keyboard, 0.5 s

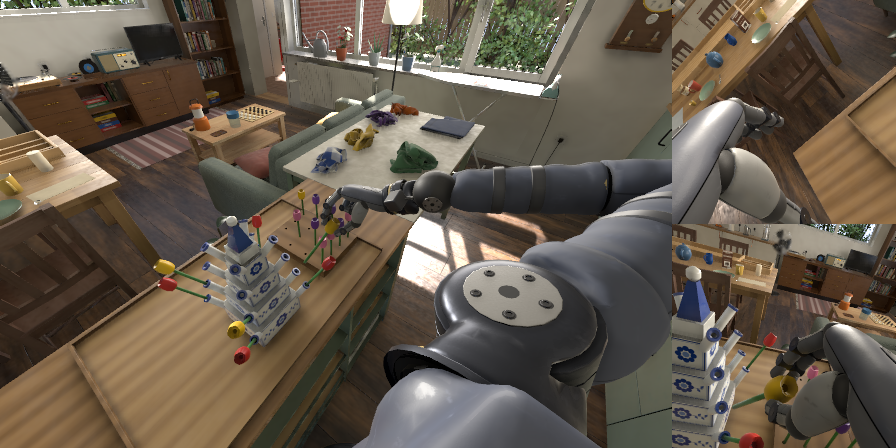R -6 387 410, -53 84 -9, -64 -33 70, 19, tips 15 29 124, 24 63 125, 6 64 125, -10 43 56, -22 42 51. L -553 248 43, 0 100 0, 72 0 -70, 96, tips 15 12 123, 21 -106 124, 4 -106 125, -13 -107 122, -28 -104 102. Base. Head -46 43. Camera 702, 0 68 73, 100 0 0

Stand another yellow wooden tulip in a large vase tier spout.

R> a4 f10 s8 k1 j1 x15
